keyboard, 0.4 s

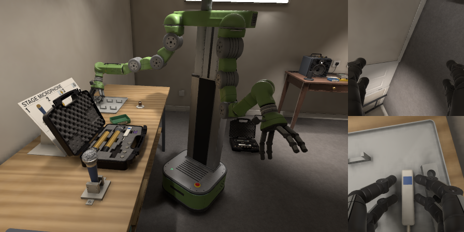R -578 560 1378, -10 88 -46, -98 0 22, 28, tips 18 -22 146, 18 22 147, -18 22 147, -18 -22 146. L 396 416 572, 13 70 -71, -30 71 64, 126, tips 18 74 147, 18 -74 147, -18 -74 147, -18 74 147. Base. Camera 590, 1 44 90, 100 -3 0

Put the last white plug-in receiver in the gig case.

R> f1 x6 thumb 0 3 1 index 0 -4 0 middle 0 -5 1 ring 0 3 1
